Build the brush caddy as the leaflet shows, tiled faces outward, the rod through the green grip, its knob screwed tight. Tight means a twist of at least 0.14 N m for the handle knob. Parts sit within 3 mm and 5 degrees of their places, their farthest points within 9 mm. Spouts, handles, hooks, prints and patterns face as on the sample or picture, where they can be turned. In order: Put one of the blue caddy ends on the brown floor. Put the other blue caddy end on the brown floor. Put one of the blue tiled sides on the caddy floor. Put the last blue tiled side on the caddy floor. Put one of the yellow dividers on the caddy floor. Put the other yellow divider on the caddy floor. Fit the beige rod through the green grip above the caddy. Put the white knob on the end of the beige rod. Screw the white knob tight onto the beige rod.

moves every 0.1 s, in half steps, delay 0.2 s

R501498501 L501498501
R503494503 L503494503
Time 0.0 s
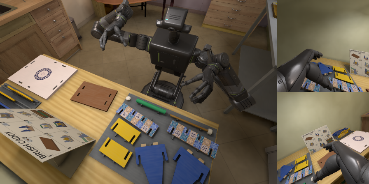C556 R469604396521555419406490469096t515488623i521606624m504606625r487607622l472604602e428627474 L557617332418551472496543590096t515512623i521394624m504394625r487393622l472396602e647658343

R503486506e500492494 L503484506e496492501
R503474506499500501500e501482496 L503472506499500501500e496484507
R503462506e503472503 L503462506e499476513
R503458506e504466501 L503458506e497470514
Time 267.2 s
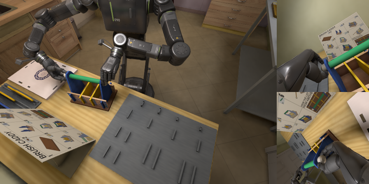C556 R400632369596500473494598479021t515528624i521564626m503563625r488557621l473559610e348603468 L458631355476590463523542588014t515475624i515436625m507455563r490457556l478458551e554609383

R504500501586498475500
R504500501588496477500
R504500501585498477500
R504500501558498484500
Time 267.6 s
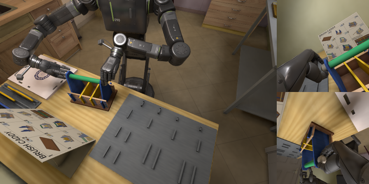C556 R400633369596500473511591540021t515528624i521563626m503564625r488557621l473559610e353605453 L458631355476590463523542588014t515475624i515436625m507455563r490457556l478458551e554608383

hold
R503498503504500499500
Re497494500
hold
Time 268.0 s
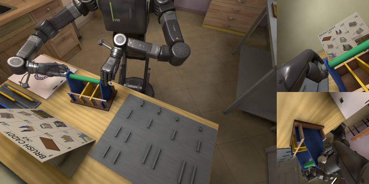C556 R400633369597500475518571568021t514528624i521563626m503564625r488557621l473559610e358606442 L458631355476590463523542588014t515475624i515436625m507455563r490457556l478458551e554608383

hold
R504498501497500500500t504525491i500486495m501493498
Rt501511497i500494498m500497499 Lt500480494
R503498503497500500500t500499500i500501500m500501500
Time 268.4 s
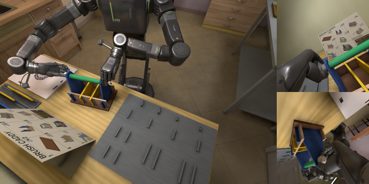C556 R400633369597500474518571568021t514528624i521563626m503564625r488557621l473559610e358605442 L458631355476590463523542588014t515475624i515436625m507455563r490457556l478458551e554609383

R501498501489502503500t500499500r500501500l500501500
R503498500458502512500t500499500i499502500m500502500r500503500l500503500
R503496500422502522500t500499500i500502500m500503500r500504500l500504500
R503496503404500526500t500497500i500505500m500505500r500506500l500506500
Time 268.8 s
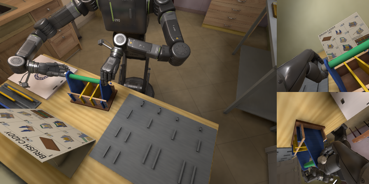C556 R400633369597500474517576563025t514525625i521565626m503565625r488558621l473560610e357605443 L458631355476590463523542588014t515475624i515436625m507455563r490457556l478458551e554609383

R501494504400500528500t500493500i500509500m500508500r500511500l500512500
R501494501400502528500t500495500i500507500m501505500r500511500l500512500
R501494501400502528500t501498500r500509500e481486585
R503496503401502529500
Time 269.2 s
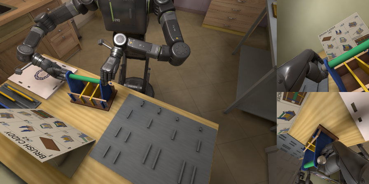C556 R400633369597500474500600499037t514521625i521572626m503572625r488567621l472570610e350604459 L458631355476590463523542588014t515475624i515436625m507455563r490457556l478458551e554609383

R503496503403502528500
R503496503405502525500i500499500
R501496501410502523500
R503498500411502525500
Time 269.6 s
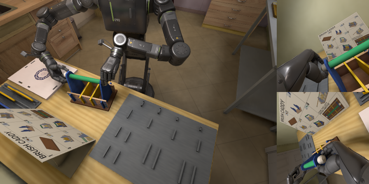C556 R401632369596500474482572433039t515520625i521574626m504573625r488574621l472575610e348603475 L458631355476590463523542588014t515475624i515436625m507455563r490457556l478458551e554609383

R501498501408502525500
R500500503404502526500
R501502504403504528500
R503502503403502528500e623616455
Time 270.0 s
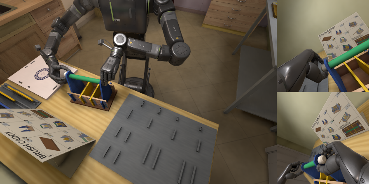C556 R400632369596499473474511404038t515520625i521573626m504573625r488574621l472575610e357623483 L458631355476590463523542588014t515475624i515436625m507455563r490457556l478458551e554609383

R504500501400502528500
R504498501425500519500
R506500500466500509500
hold
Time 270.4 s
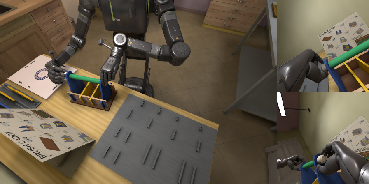C556 R400632370596498472476442422038t515520625i521573626m504573625r488574621l472575610e382649475 L458631355476590463523542588014t515475624i515436625m507455563r490457556l478458551e554609383

R503496503
Rt500502500i500498500l500501500
Rt500506500i500494500m500495500r500496500l500497500
Ri500494500
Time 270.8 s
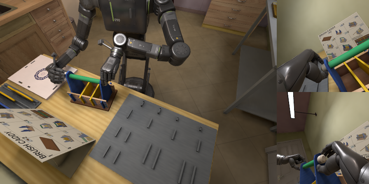C556 R400632370596498472478435427038t515520625i521573626m504573625r488574621l472575610e386651471 L458631355476590463523542588014t515475624i515436625m507455563r490457556l478458551e553609383

R503498500503500500500t500505500i500493500m500495500r500496500
R501498501504500499500t500505500i500493500m500495500r500496500l500496500
R503498503506500500500t500505500i500499499m500495500r500496500l500496500
R503498503506500500500t500500499m500495500r500496500l500495500
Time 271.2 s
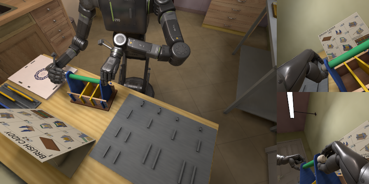C556 R400632370596498472477437426026t515526625i521567626m504567625r488570621l472573610e386651471 L458631355476590463523542588014t515475624i515436625m507455563r490457556l478458551e554609383

R503498500504500499500t500507498i500492498m500499499r500492500l500492500
R503498500504500499500t501517495i500486497m500496498r500492500l500492499
R501498501528498491500t503526491i499482495m500494497e472484528
R501498501565498483500t502523493i499485496r500498500
